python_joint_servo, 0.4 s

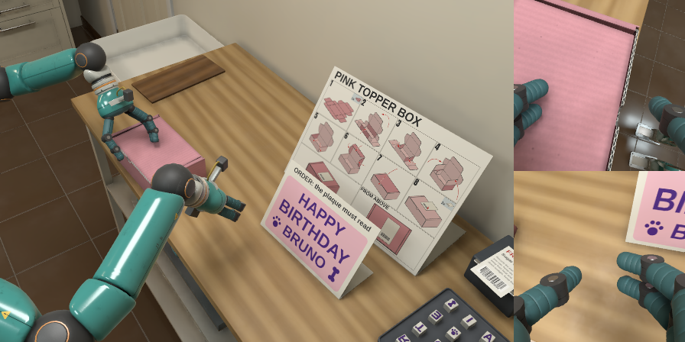R joints 50 69 -29 100 72 -63 107, 590 -306 124, 57 26 -78, 34 -94 -7, 30, tips 0 -24 145, 12 23 146, -12 23 146. L joints 62 32 -31 90 77 -81 70, 519 3 99, 7 -63 -78, -96 -27 12, 89, tips 0 52 146, 12 -51 147, -12 -58 145. Torso joints 474. Base. Camera 240 -939 912, 41 60 -69, 83 -56 0
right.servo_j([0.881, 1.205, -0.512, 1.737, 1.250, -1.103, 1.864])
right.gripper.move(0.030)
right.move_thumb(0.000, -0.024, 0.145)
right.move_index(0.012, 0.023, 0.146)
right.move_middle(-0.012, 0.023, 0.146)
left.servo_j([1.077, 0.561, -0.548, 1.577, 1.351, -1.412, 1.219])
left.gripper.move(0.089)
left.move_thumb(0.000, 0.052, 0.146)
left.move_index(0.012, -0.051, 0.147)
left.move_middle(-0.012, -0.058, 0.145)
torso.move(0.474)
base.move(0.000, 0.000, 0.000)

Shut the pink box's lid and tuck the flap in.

right.servo_j([0.876, 1.330, -0.615, 1.748, 0.973, -1.048, 1.640])
right.gripper.move(0.029)
right.move_thumb(0.000, -0.024, 0.146)
right.move_index(0.012, 0.022, 0.146)
left.servo_j([1.072, 0.553, -0.550, 1.557, 1.369, -1.424, 1.226])
left.gripper.move(0.072)
left.move_index(0.012, -0.051, 0.146)
left.move_middle(-0.012, -0.040, 0.147)
